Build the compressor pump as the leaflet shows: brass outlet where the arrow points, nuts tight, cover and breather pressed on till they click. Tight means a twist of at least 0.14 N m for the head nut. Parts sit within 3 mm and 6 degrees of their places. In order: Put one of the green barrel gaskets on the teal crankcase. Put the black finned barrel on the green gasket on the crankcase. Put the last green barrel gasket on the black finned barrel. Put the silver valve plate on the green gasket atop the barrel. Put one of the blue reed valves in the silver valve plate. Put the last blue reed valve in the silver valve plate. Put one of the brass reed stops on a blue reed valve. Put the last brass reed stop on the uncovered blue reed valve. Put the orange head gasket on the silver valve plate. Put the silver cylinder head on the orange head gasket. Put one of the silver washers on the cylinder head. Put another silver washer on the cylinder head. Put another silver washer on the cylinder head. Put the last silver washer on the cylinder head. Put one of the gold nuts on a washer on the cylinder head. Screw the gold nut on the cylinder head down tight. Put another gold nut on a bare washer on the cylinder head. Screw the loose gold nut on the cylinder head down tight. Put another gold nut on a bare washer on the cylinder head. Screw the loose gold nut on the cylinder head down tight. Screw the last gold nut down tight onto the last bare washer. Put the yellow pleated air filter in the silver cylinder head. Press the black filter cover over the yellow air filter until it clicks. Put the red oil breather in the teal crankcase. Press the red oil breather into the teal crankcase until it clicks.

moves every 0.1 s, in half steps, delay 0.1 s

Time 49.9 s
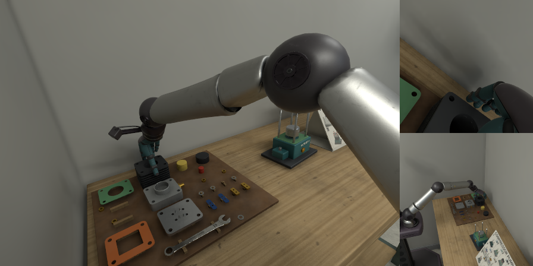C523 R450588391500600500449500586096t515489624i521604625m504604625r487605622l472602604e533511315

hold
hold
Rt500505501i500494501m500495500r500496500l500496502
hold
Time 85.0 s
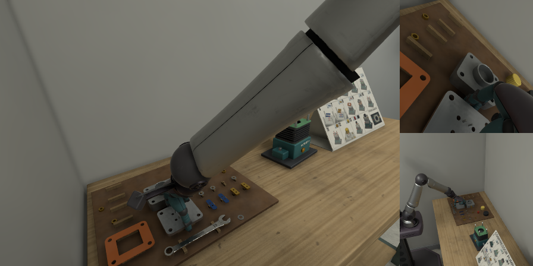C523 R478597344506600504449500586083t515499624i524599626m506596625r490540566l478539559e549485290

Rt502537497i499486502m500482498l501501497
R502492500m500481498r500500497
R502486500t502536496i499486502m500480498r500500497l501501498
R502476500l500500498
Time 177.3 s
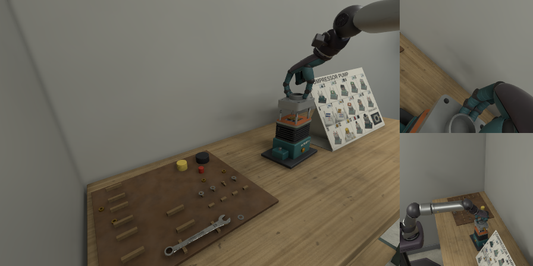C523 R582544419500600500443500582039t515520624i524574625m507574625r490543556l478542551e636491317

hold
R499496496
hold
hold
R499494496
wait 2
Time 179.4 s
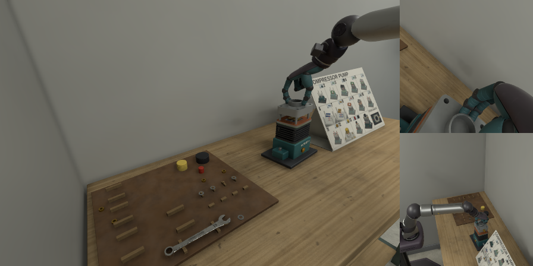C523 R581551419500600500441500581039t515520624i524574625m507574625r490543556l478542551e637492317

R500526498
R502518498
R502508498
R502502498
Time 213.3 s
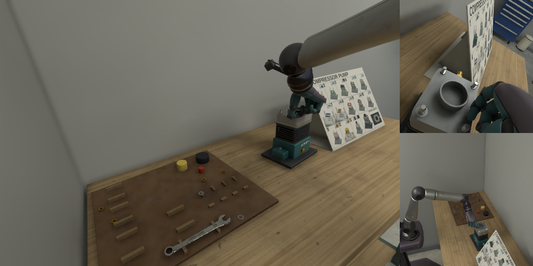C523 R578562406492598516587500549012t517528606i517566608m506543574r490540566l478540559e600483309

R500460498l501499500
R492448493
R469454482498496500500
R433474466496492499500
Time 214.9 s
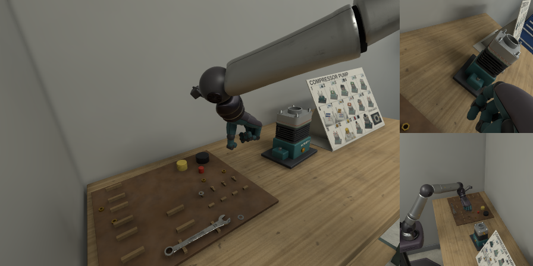C523 R521571378495600505574500567013t517527606i517567607m506543574r490540566l479539559e579490313

R384546440495486495500
R384544440495486497500e418558510
R387544441495486497500e419562506
R393542444495486497500e420566501
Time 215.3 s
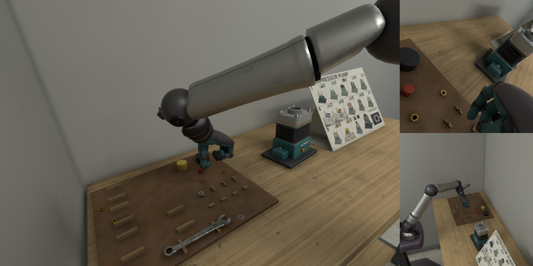C523 R500579368498600502568500573013t517527606i517567607m506543574r490540566l479539559e565498315

R416534455e434554496
R451520472498494498500
hold
hold
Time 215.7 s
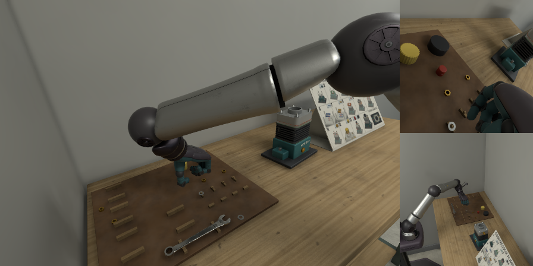C523 R487585361500600500564500577013t517527606i517567607m506543574r490540566l479539559e554508315

hold
hold
R502498500
R507506505505500505500
R519520512511498514500
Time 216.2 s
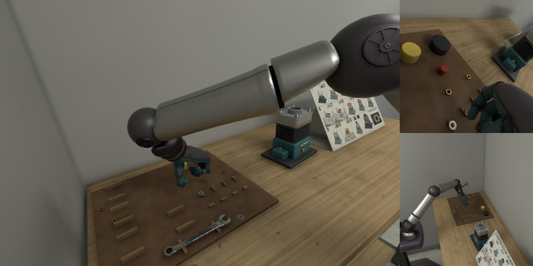C523 R487585361500600500564500577013t517527606i517567607m506543574r490540566l479539559e553508315

R531534518517498521500
R537544520518498525500
R532546515515498521500
R523544509511498514500
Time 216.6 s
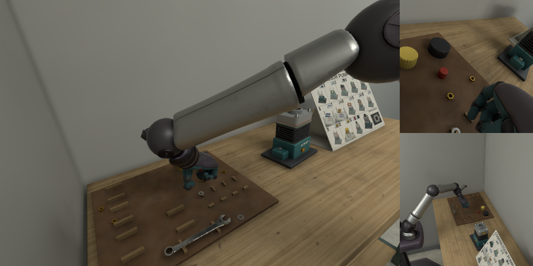C523 R491591364489599509563500578013t517527606i517567607m506543574r490540566l479539559e558504315

R513542503
R506540501
R504536501
R502528500
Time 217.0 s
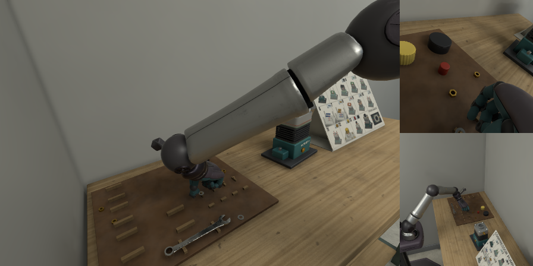C523 R492598366485598512562500578013t517527606i517567607m506543574r490540566l479539559e559503315

R502518500
hold
hold
R504498499
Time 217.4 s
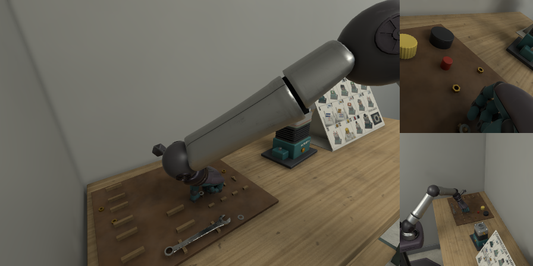C523 R492602366485598512562500578013t517527606i517567607m506543574r490540566l479539559e557505316

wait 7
Rt500505500i500495500
hold
hold
Ri500495500
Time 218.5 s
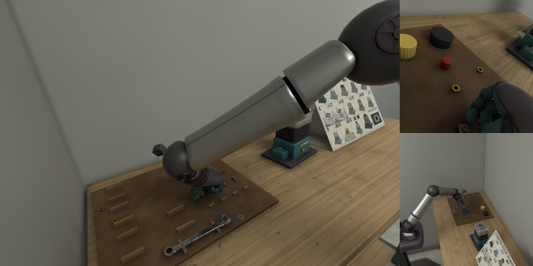C523 R492602366485598512562500578007t517531606i518563608m506543574r490540566l479539559e557504316

Rt500501500i501495500
Rt500502500i501495500
Rt500503500i501495500
Rt500499500i500499500
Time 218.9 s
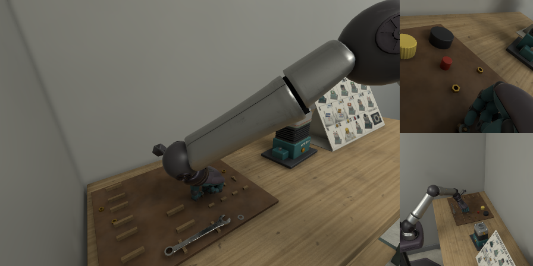C523 R492602366485598512562500578003t517533607i519558608m506543574r490540566l479539559e557504316

Rt500501498i500498498m500500499r500500499
R502498500t500503497i500497497m500500497r500500497l500500498
R502494500t501504498l501500497
R502488500i501496498m500500497r500500497
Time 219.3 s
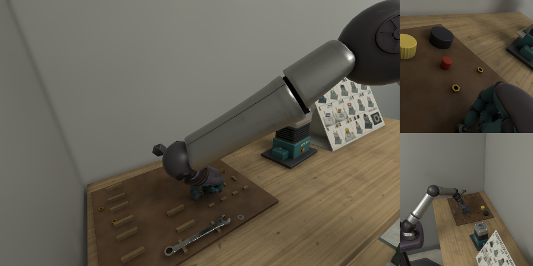C523 R492602366485598512562500578003t517533606i518558608m506543572r490540564l479539558e557504316

R504480499i501495498m500500497r500500497l501500497
R504472499m500500497r500500497
R504474499e511494502
R502482500m500500497r500501497l500501498
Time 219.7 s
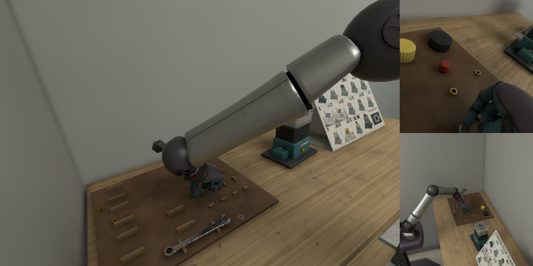C523 R493598366485598512562500578003t518533606i518558608m507543568r490540561l479539555e559503315

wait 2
Rm500501498r500501499l500501499
hold
R509494502
R534480517
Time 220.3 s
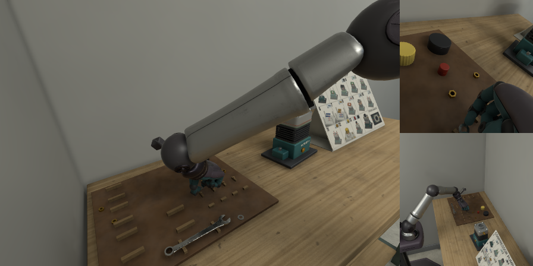C523 R492597366485598512562500578003t518533606i518558608m507544565r490541558l479541552e559503316

R565460533500502502500
R592444547
R604436553
R608432554e584448492
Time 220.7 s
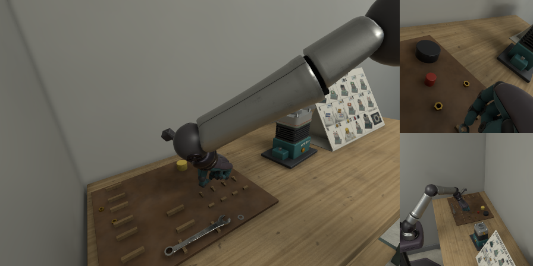C523 R501592370484598513563500578003t518533606i518558608m507544565r490542558l479541552e566498315

R611432555500502498500
R611432555
R611432555
R611432555500502500500
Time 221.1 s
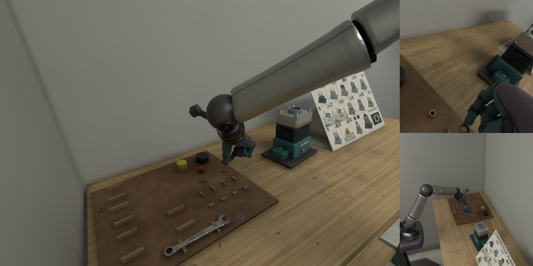C523 R519581379485598513563500577003t518533606i518558608m507544565r490542558l479541552e580489312

R611432555
R611434557
R611434557500502500500
R613436557
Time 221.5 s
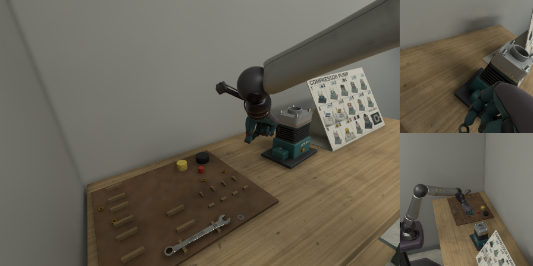C523 R540568390485598513564500577003t518533606i518558608m507544565r490542558l479541552e594482306

R615440557e549486481
R615448559500502500500
R618456562t499503498r499501499
R621468564500502500500
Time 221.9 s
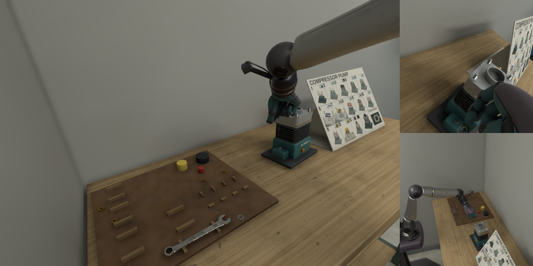C523 R559559400485598512565500576003t518533606i518558608m507544565r490542558l479541552e601480303

R624478563
R624490563500502500500
R622498561
R611504555
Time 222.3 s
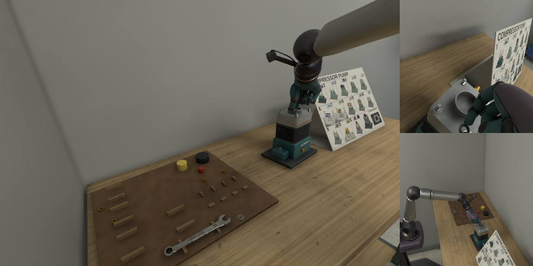C523 R577555409485598512565500576003t517533606i518558608m507544565r490542557l479541552e605480303

R592504545
R559502528
hold
R509498502
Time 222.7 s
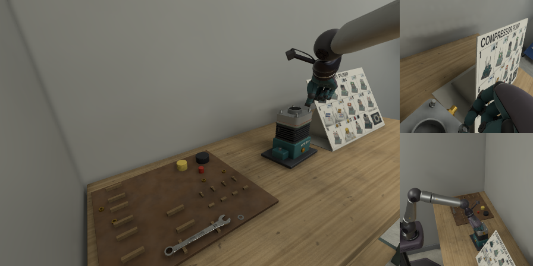C523 R593556418485598512566501575003t517533606i518558608m507544565r490542557l479541552e608481306

hold
hold
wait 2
R499500496
hold
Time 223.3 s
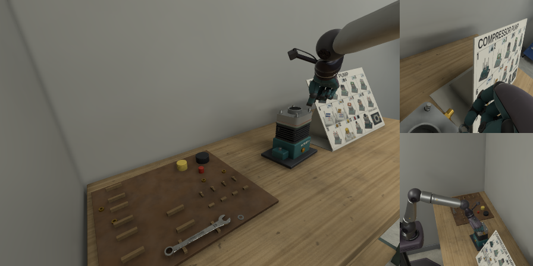C523 R594556418485598512566500575003t517533606i518558608m507544565r490542557l479541552e609481307

hold
hold
R502508498
R502516498502500502500
R500516498
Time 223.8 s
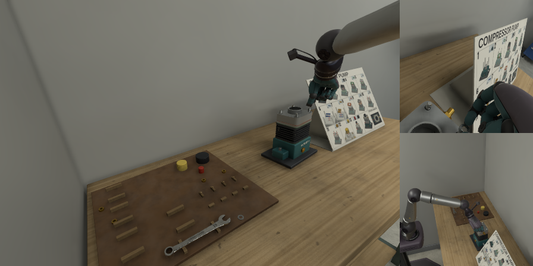C523 R594557418485598513566500575003t517533606i518558608m507544565r490542557l479541552e608481307

hold
R500502498
hold
R502500498
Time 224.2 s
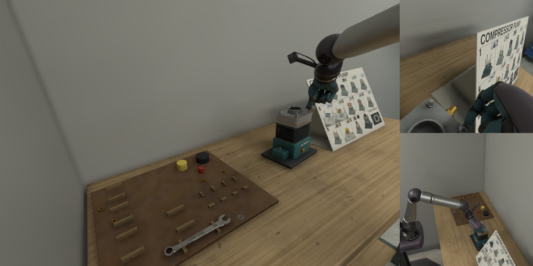C523 R594559418484598513566500575003t517533606i518558608m507544565r490542557l479541552e608481307

R503500497
R504500499
hold
R502500502
R500500500
hold
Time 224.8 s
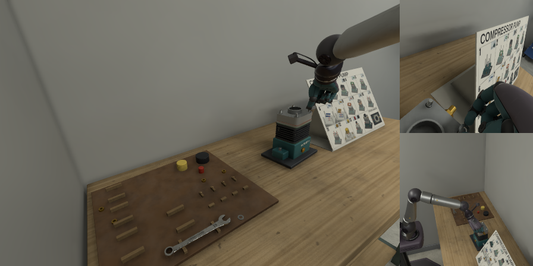C523 R594559418485598513566500575003t517533606i518558608m507544565r490542557l479541552e608481307

R498500498
R499500496
Re506502501
R501500496
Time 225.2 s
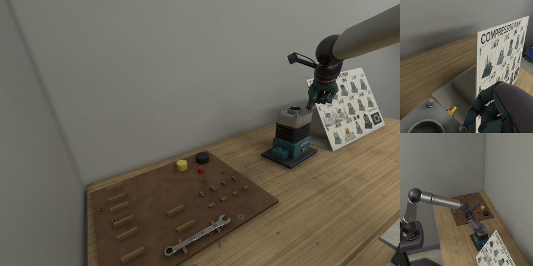C523 R594559418485598514566500575003t517533606i518558608m507544565r490542557l479541552e608481307

R503498497
Rt500502499i501494496
R502498500
R500500502
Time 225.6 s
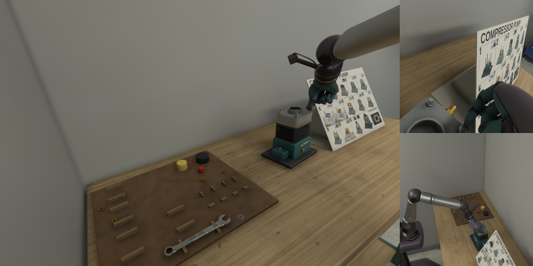C523 R594559418485598513566500575003t517533606i518558608m507544565r490542557l479541552e609482307

hold
R500500500
R500500498
R499500496i501496499
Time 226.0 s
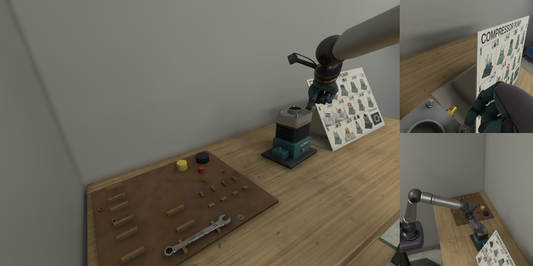C523 R594559418485598513566500575003t517532607i519557607m507544564r490542557l479541552e609482307

hold
hold
R502500498
hold
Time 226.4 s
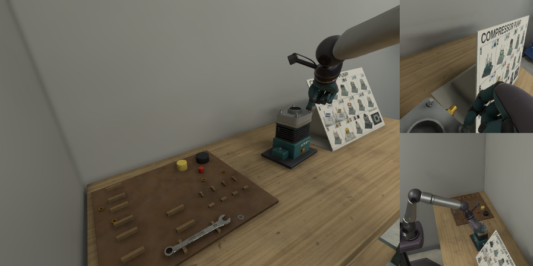C523 R594560418485598513566500575003t517533607i519558608m507544564r490542557l479541552e609482307

hold
R502508498
R500514498
R500514498
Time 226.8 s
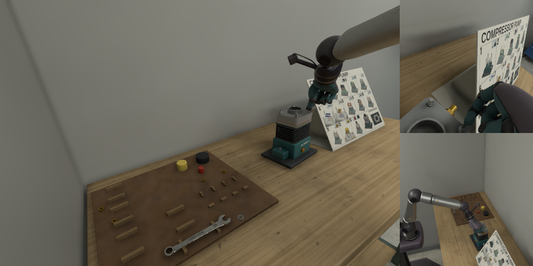C523 R594560418484598513566500575003t517533607i519558608m507544564r490542557l479541552e609482307

hold
hold
hold
Ri500496498
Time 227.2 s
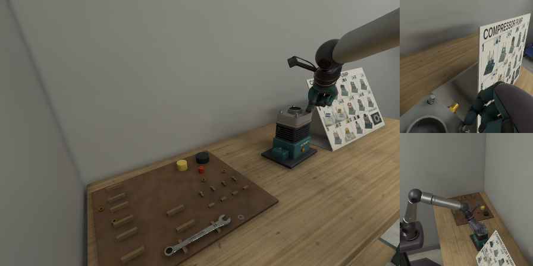C523 R594562418484598514566500575003t517533607i519558608m507544564r490542557l479541552e609482308

R502500498t500501499i500499499
Rt500499500i500501500
Rt500496501i500503500
Rt500494501i500505500
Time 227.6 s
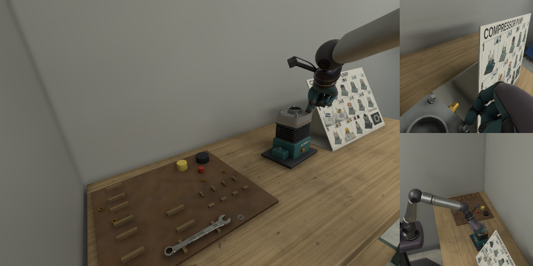C523 R594562418484598513566500575005t517532607i519559608m507544564r490542557l479541552e609482308

Rt500496500i499507500m500499504r500498503l500500503
Ri499505500m500500506r501498504l500499503
Rt500500499m500500506r501497504
Rm500500505r500498503l500500502
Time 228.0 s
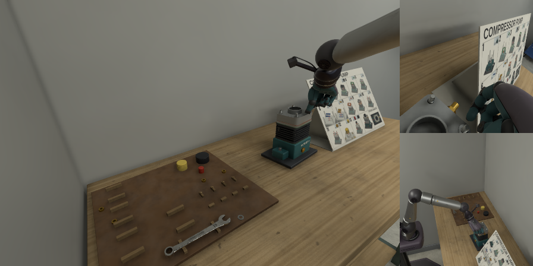C523 R594562418484598513566500575012t517528607i518566608m507544569r490540561l478540555e609482308

Rm500500504r500500502l500500502
Rr500500502
Rr500500502l500500502
Rr500500502
Rr500501502l501499502
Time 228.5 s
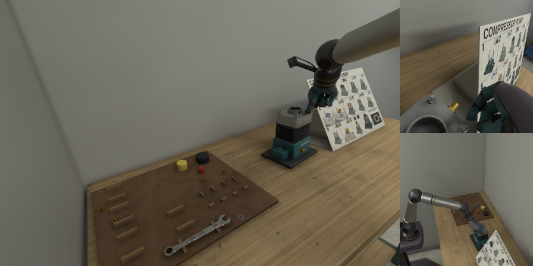C523 R594562418485598513566500575012t517528606i517566608m507544574r490539565l478540558e609482308

hold
R500490500t500499500i500501500
R500476500
R497460497
R492448490
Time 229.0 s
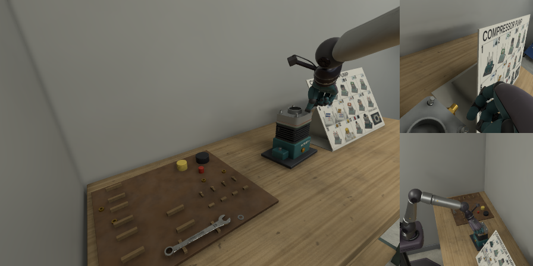C523 R594560418485598513566500575013t517527606i517567608m507544574r490540566l479539559e609482308

R473454469500498498500
R444470441497496497500
R420496417495496495500
R407516404495496495500
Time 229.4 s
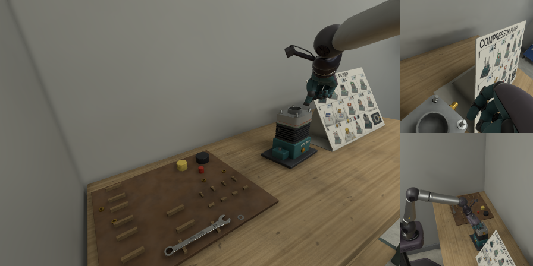C523 R588553412485598513565500576014t517527606i517567608m507544574r490540566l479539559e608480303

R405532402495496495500
R405538402495494495500
R405540404495494495500
R405540402495494495500
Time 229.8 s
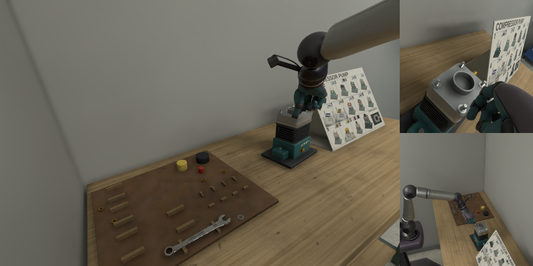C523 R572558396488599509563500578014t517527606i517567608m507544574r490540566l479539559e605478296

R405542402495494495500e487500497
R407542402497494495500
R407544404497494495500
R407544404495494495500
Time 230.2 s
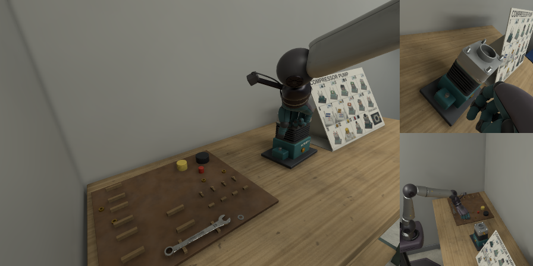C523 R555566380491599507560500580014t517527606i517567608m507544574r490540566l479539559e602478294

R407544404495496495500
R407546404495496495500
R408546406495494495500
R408546406495494495500
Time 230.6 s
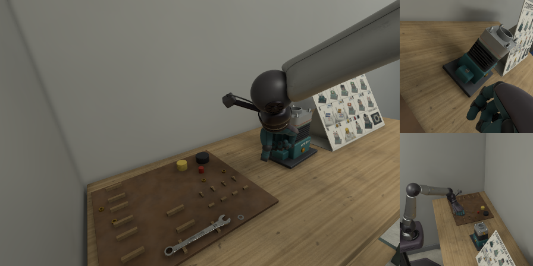C523 R539574364494600504558500581014t517527606i517567608m507544574r490540566l479539559e596479297

R408546406495494495500e436526537
R407548404497494495500e428530536
R410546407497494495500
R418542416497496495500
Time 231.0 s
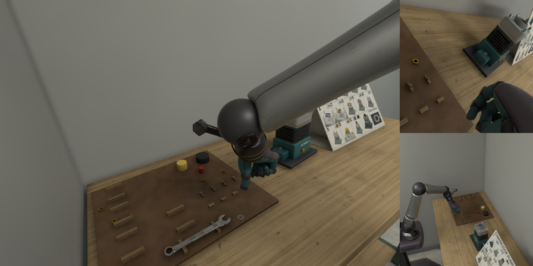C523 R523582348498600502555500583014t517527606i517567608m507544574r490540566l479539559e586483303

R439530436497496497500
R467516462498498498500
hold
R501500496
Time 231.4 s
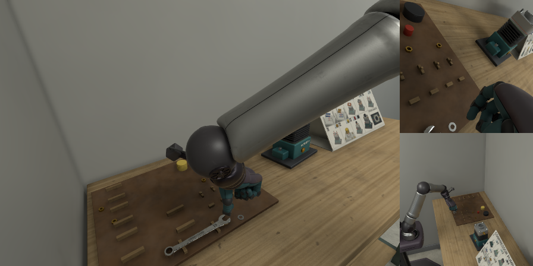C523 R512587338500600501553500585014t517527606i517567608m507544574r490540566l479539559e575488306

hold
hold
R512514510506500509500
R522530518510500516500
R530544526513500524500
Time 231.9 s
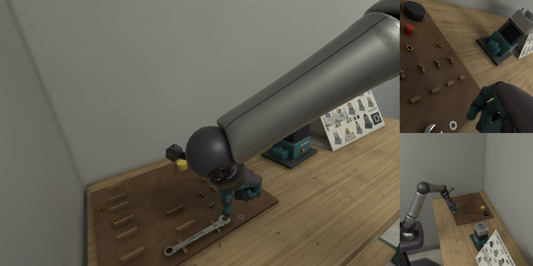C523 R513588338498600502553500585014t517527606i517567608m507544574r490540566l479539559e576487305

R530546524514498526500
R524546517511498520500
R516544509
R509542502503500505500e483514518
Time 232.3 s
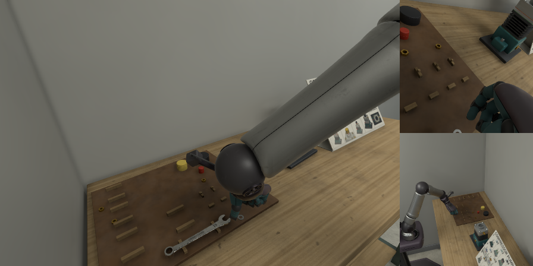C523 R517595342486599509553500585014t517527606i517567608m507544574r490540566l479539559e577486305

R504538501e480518519
R502530502
R502524500
hold
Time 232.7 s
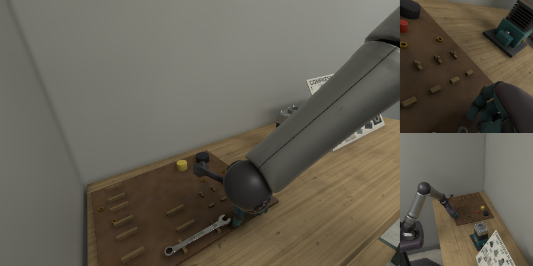C523 R517602343484598510553500585014t517527606i517567608m507544574r490540566l479539559e575489307

hold
hold
R504502499
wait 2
Rt500505500i500495500
hold
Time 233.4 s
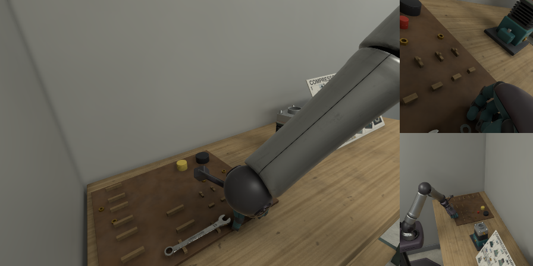C523 R517604343483598510553500585013t517527606i518567608m507544574r490540566l479539559e574489308

Ri500495500
Ri501495500
Ri501495500
Rt500503500i501495500
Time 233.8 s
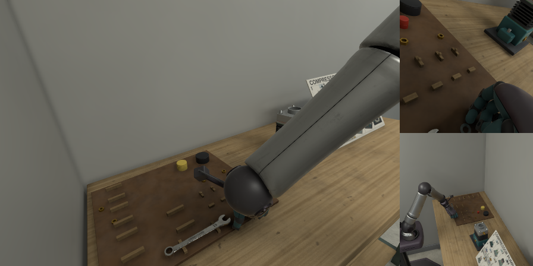C523 R517604342483598510553500585007t518531606i518561608m507544574r490540566l479539559e574489308

Rt500504500i500495500
Rt500504500i500495500
Rt500501499i500499499
Rt501503498i501497497m500500498r500501498l500500498
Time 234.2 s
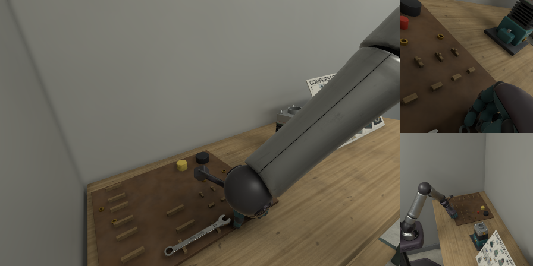C523 R517604343483598510553500585003t517532607i518557609m507544574r490540566l479539559e574489308

Rt500505498i501496498m500500497r500500497
R504496501t500504499m500500497l501500497
R504490501m500500497r500500497
R502480502m500500497r500500497l501501498
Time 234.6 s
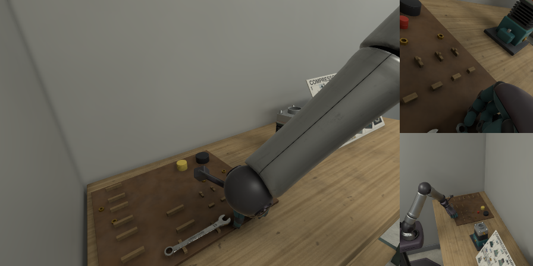C523 R517604343484598510553500585003t518533607i519557608m507544571r491540563l479539557e574489308

R502470500t500502499m500500497l500500498
R502474498i500496498m500500497r499501498l500501498
Rm500500499
Rl500501500
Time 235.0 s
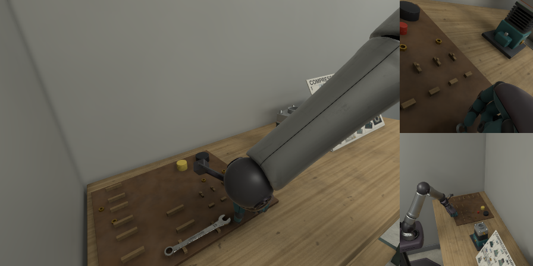C523 R517600343483598510553500585003t518533607i518557609m507544567r490541560l479540554e576488306

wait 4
R504498501
hold
hold
hold
